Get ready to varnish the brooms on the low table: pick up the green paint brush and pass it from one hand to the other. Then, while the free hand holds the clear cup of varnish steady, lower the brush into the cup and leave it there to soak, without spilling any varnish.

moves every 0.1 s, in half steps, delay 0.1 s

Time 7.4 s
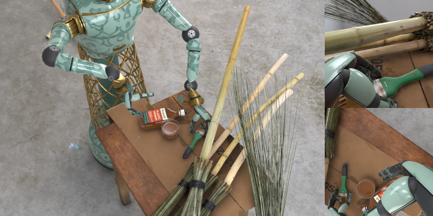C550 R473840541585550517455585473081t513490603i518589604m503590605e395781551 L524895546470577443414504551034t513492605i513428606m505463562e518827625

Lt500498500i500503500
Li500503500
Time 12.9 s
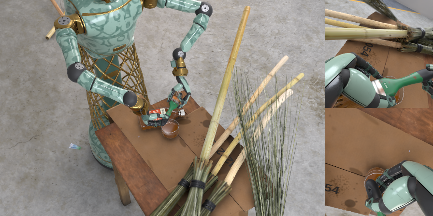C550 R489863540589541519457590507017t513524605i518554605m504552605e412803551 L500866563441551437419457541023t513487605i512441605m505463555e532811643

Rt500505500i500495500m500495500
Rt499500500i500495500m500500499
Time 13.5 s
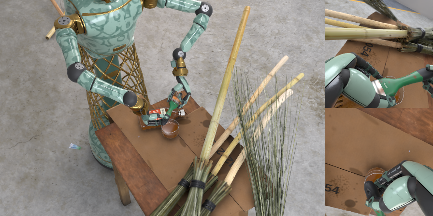C550 R489863540589541519457590507011t513526605i518549606m503550605e412803551 L500866563441551437419457541023t513487605i512441605m505463555e532811643

Rt501515495i499493497m500495498 L498498501t500501500i500499500
Rt501514496m500494498 L498496501t500502500i500498500
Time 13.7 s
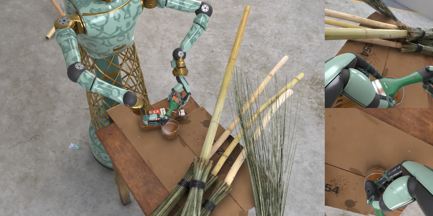C550 R489863540589541519457590507010t513527605i518549605m503550606e412803551 L500866563441551437419457541024t513488605i512440605m505463555e532811643

Rt501513496 L499496503t500504500i500497500
R497494503496498499500i500492497 L501494504t500505500i500496500
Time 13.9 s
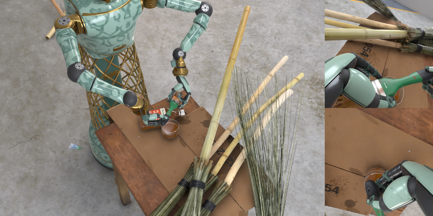C550 R489863540589541519457590507010t513527604i517549605m503550606e412803551 L500865563441551437419457541026t513489605i512438605m505463555e533811643

R498488501490498501500m501494497 L503490503499498498500t500511500i500487500m500501503
R498480501484496501500 L506484504501496496500t500516500i500480500m500500505
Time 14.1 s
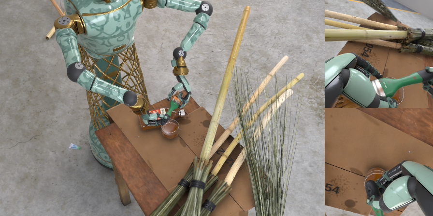C550 R489862540589542519457590504010t513527605i517549605m503550606e412803551 L501865564442551437419457541031t513492605i512435605m505463555e533811643

R498472501475494502500 L506484504502494493500t500517499i500479499m500500505
R498466501469492502500 L501488504501494491500i501486498m500500504
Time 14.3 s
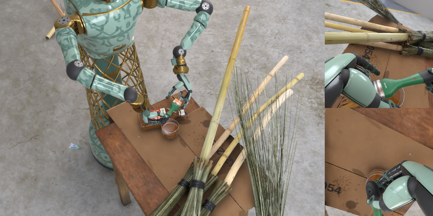C550 R489859539588545517456589494010t513527605i518548605m504550605e412798551 L502863564445553436417459538053t512506605i512417605m505463559e533809644

R499462503465490503500 L496492501501492491500
R499462503465490503500 L493496498502488489500m500500502
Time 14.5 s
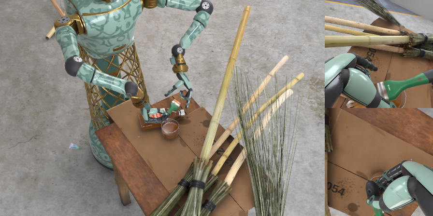C550 R489855539587548514455587480010t513527605i518548605m504550605e413792551 L502862564448555435415462536060t513510603i513411604m505463561e533809643

R498462501465490503500 L491500497504486486500m500500501
R499464503463490504500 L488506496503484484500e487522467
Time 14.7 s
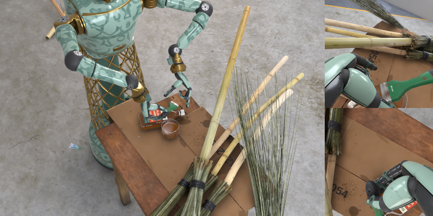C550 R489852539586550511455584471010t513527605i518548605m504550605e413789552 L502862564453558433412465532061t513510603i513411604m505463562e533809641

R499466503463490502500 L485510494502482482500
R499466504463490502500 L484512495504482482500
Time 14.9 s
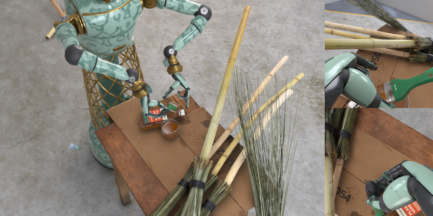C550 R489848539585552507455578457010t513527605i518548605m504550605e414783553 L501863563461561431408470526061t513511603i513411604m505463562e531811638

R499468504463490504500 L482514496504484482500
R499472503463490504500 L481518494502484482500
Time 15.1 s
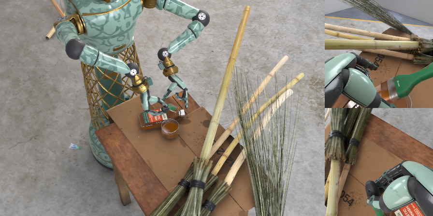C550 R490845539584554503456571445010t513527605i518548605m504550605e416778555 L500864562470565430405476519061t513511603i513411604m505463562e529814633

R497474505463490504500 L480520492502482482500
R498474507463490504500 L480522492504482482500
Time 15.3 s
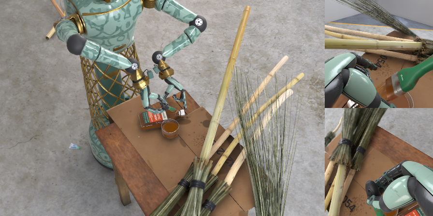C550 R490841539583556497458559431010t513527605i518548605m504550605e418773558 L498867561481568429402484511061t513511603i513411604m505463562e524818625

R498476507465490501500 L481524494505484484500
R498480507465490501500 L481524494504486486500
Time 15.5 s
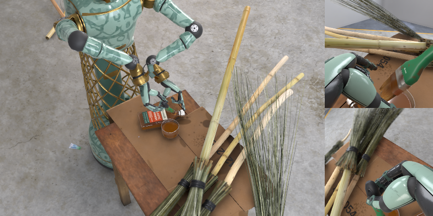C550 R490839540583556494460551424010t513527605i518548605m504550605e419772559 L497869560488570429401489506061t513511603i513411604m505463562e521820623

R498482507465492503500 L484524495502486487500
R498486507467492503500 L486526496502488489500
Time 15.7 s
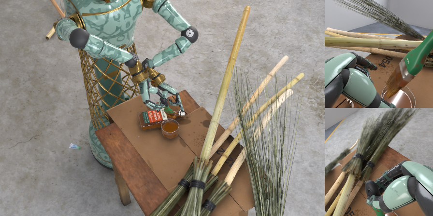C550 R490837540582556489462540416010t513527605i518548605m504550605e420771560 L495872559495571429400494500061t513511603i513411604m505463562e517823619

R498488507473492503500 L488524496501492491500
R497492505482496502500 L491520499502496493500
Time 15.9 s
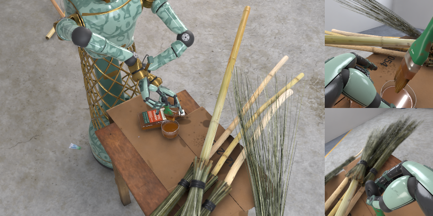C550 R490835541582555485465527410010t513527605i518548605m504550605e422770562 L494876559502571430400499496061t513511603i513411604m505463562e511826616

R499496504487498500500 L496514501
R499498503494498500500 L498508501500498500500
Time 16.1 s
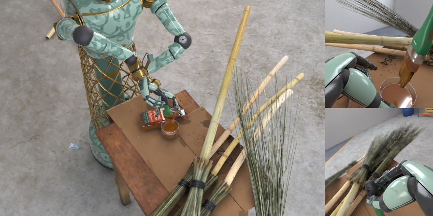C550 R490834541582554483466523409010t513527605i518548605m504550605e423770563 L493877559504572430400501495061t513511603i513411604m505463562e510827615

R499500503
hold
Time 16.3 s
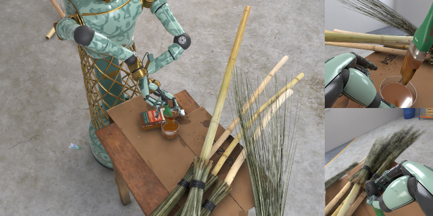C550 R490834541582554483466522408010t513527605i518548605m504550605e423770563 L493878559504572430400500494061t513511603i513411604m505463562e509828615

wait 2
Li501500500m500500504
Li502500500m499499517
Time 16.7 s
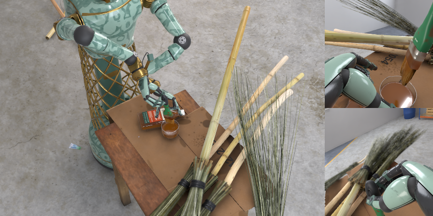C550 R490834541582554483466522408010t513527605i518548605m504550605e424770563 L493878559504572430400500494061t513511603i513411604m505463562e509828615

Li504500500m498476537
Lm498454537
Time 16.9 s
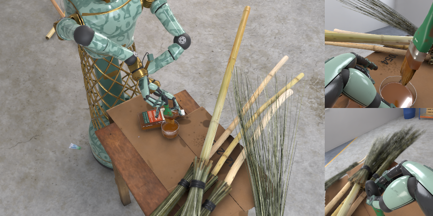C550 R490834541582554483466522408010t513527605i518548605m504550605e424770563 L493878559504572430400500494061t513511603i514411604m504464574e509828615

Li503499500m499456522
Rt502513496i500494498m500493497 Lm500469505
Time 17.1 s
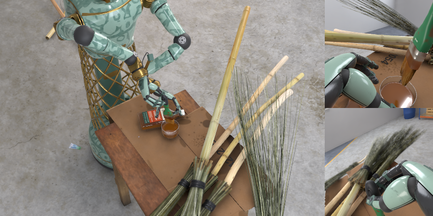C550 R490834541582554483466522408010t513527605i518548605m504550605e424770563 L493878559504572430400500494076t513511603i517411604m503433604e509828615

Lm500485500
hold
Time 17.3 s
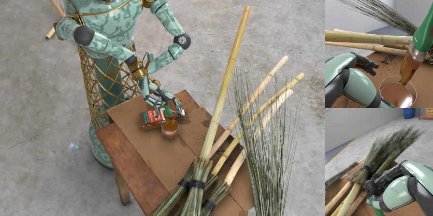C550 R490834541582554483466522408010t514527605i518549605m504549605e424770563 L493878559504572430400500494081t512511603i518410604m503413605e509827615

R498500501498500501500 Lm500497500
hold
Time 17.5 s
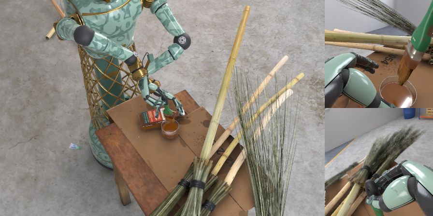C550 R490834541582554483466522408010t514527605i518549605m504549605e424770563 L493878559504572430400500494081t512511603i518410604m503411605e509827615

hold
R497498503
hold
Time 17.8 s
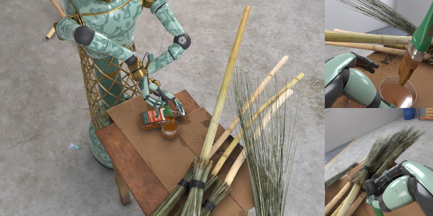C550 R490835541582555482466521408009t514527605i518549605m504549605e424770563 L493878559504572430400500494081t512511603i518410604m503410605e509828615

hold
hold
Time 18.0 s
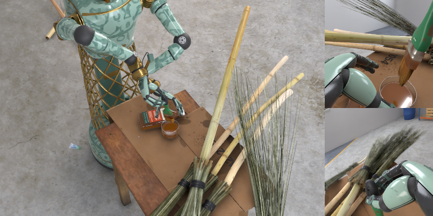C550 R490834541582555482466521408009t514527605i518549605m504549605e424770563 L493878559504572430400500494081t512511603i518410604m503410605e509828615

hold
hold
hold
hold
hold
hold
hold
hold
hold
hold
hold
Rt500512496
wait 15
Rm500493496
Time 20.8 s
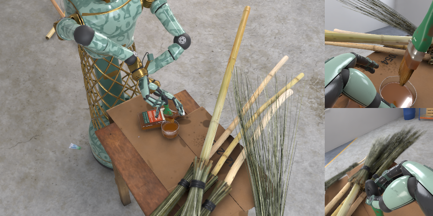C550 R490834541582555482466521408010t514527605i518549605m504549605e424770563 L493878559504572430400500494081t512511603i518410604m503410605e509828615

hold
hold
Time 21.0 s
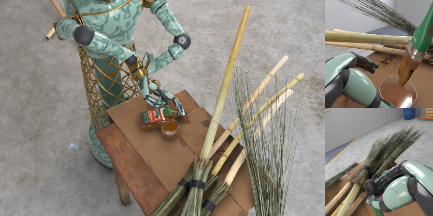C550 R490834541582555482466521408010t514527605i518549605m504549605e424770563 L493878559504572430400500494081t512511603i518410604m503410605e509828615

hold
hold
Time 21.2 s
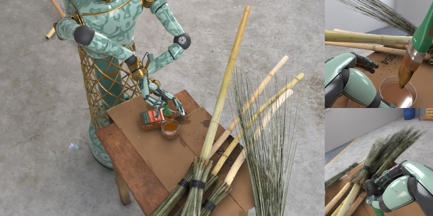C550 R490834541582555482466521408010t514527605i518549605m504549604e424770563 L493878559504572430400500494081t512511603i518410604m503410605e509828615

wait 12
Rt499512496
hold
hold
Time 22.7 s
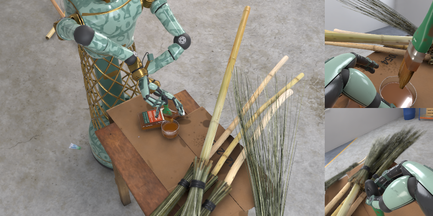C550 R490834541582555482466521408010t514526605i518548605m504549604e424770563 L493878559504572430400500494081t512511603i518410604m503410605e509828615

hold
hold
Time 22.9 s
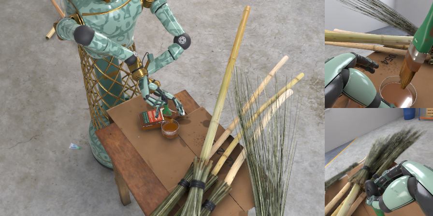C550 R490834541582555482466521408010t513526605i518548605m504549604e424770563 L493878559504572430400500494081t512511603i518410604m503410605e509828615

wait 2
R498502501 L500510494
R498504501500498500500 L501520485
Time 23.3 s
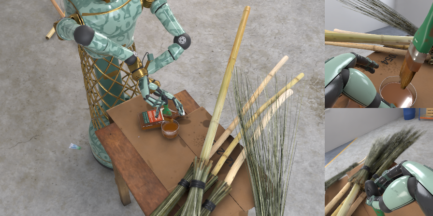C550 R490835541582555482466521408010t513526605i518548605m504549604e424770563 L493879558504572430400500494081t512511603i518410604m503410605e509828615

R498508501500496500500 L501526477
R498510501 L501530472
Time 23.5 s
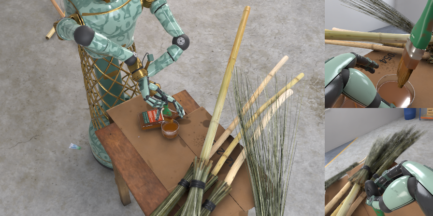C550 R490835541582555483467521408010t513526605i518548605m504549604e424770563 L494881556504572430400500494081t512511603i518410604m503410605e508828614

R498508501500496500500 L500528475
R499508503500496500500 L500522481500502500500
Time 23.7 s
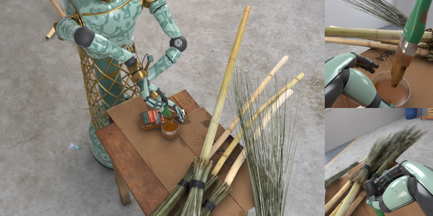C550 R490836541582555484468521408010t513526605i518548605m504549604e424771563 L494884553504572430400500494081t512511603i518410604m503410605e505829613

R499506503 L499516485
R499504503500498500500 L501512491
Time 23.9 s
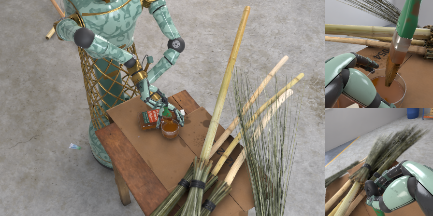C550 R490837541582555485469521407010t513526605i518548605m504549604e424772562 L494886550504572430400500495081t512511603i518410604m503410605e503830613

L499506496
hold
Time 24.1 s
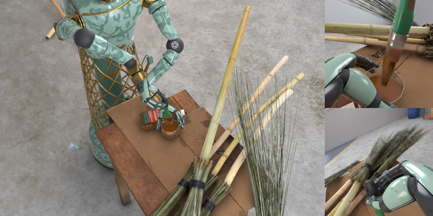C550 R490837541583555486470521407010t513526605i518548605m504549604e424772562 L494888549504572430400500495081t512511603i518410604m503410605e502831612

hold
Lt500491501i500507501m500504500
Li500509501m500505500
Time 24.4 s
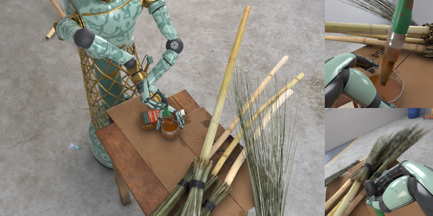C550 R490838541583555486470521407010t513526605i518548605m504549604e424772562 L494888549504572430400500495081t513510603i518411604m503410605e501831612

Lt500492501i500508501m500505500
Lt500494500i500506500m500505500
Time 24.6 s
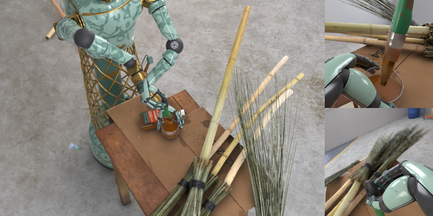C550 R490837541583555486470521407010t513526605i518548605m504549604e424772562 L494888549504572430400500495076t513504604i518417605m503414605e501831612

R498500501 Lt500494500i500506500m500505500
Lt500499500i499500500m500505500
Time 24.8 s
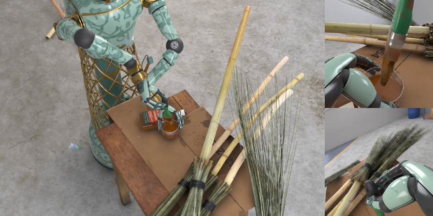C550 R490837541583555486470521407010t513526605i518548605m504549604e424772562 L494888549504572430400500495070t513501604i518420605m503416605e501831612

Lt500501500i500499500m500505500
Lm500501500
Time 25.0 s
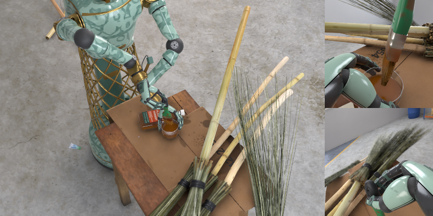C550 R490838541583555486470521407010t513526605i518548605m504549604e424772562 L494888549504572430400500495068t513501604i518421605m503419605e501831612

Lt500492501i500505501
Lt500486501i500509501m500502500
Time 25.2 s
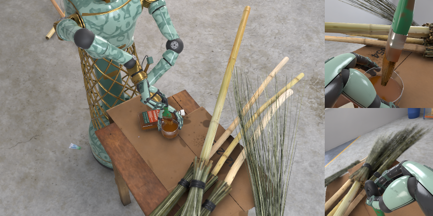C550 R490838541583555486470521407010t513526605i518548605m504549604e423772562 L494888549504572430400500495069t513502604i518420605m503420605e501831612

Lt500483500i500510500m500504500
Lt500485500
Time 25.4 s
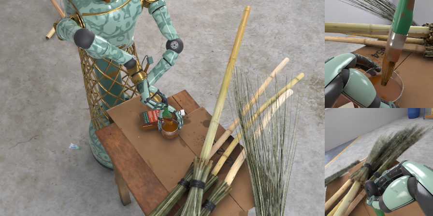C550 R490838541583555486470521407010t513526605i518548605m504549604e423772562 L494888549504572430400500495066t513499605i518422605m503420605e501831612

hold
Lm500504500
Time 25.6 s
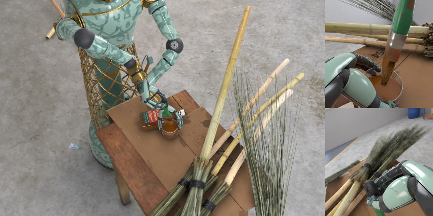C550 R490838541583555486470521407010t513526605i518548605m504549604e423772562 L494888549504572430400500495064t513498605i518422605m503420605e501831612

Lt501487500i499509501
hold
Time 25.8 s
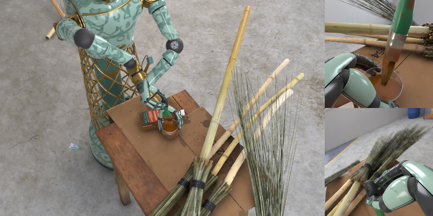C550 R490838541583555486470521407010t513526605i518548605m504549604e423772562 L494888549504572430400500495064t512498605i518422605m503421605e501831612

hold
Ri499493497 L501498502
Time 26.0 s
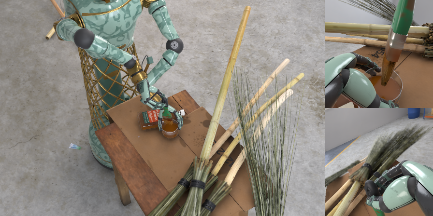C550 R490838541583555486470521407010t513526605i518548605m504549604e424772562 L494888549504572430400500495064t513498605i518422605m503421605e501831612

R501500502
L501500502
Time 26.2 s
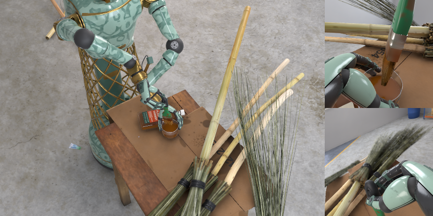C550 R490838541583555486470521407010t513526605i518548605m504548604e424772562 L494888549504572430400500495064t513498605i517422605m503421605e501831612

hold
hold
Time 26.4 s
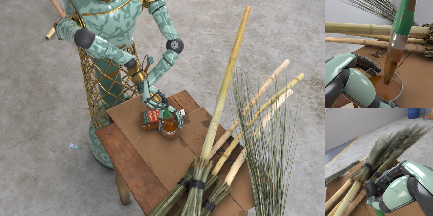C550 R490838541583555486470521407010t513526605i518548605m504548604e424772562 L494888549504572430400500495064t513498605i517422605m503421605e501831612

hold
hold
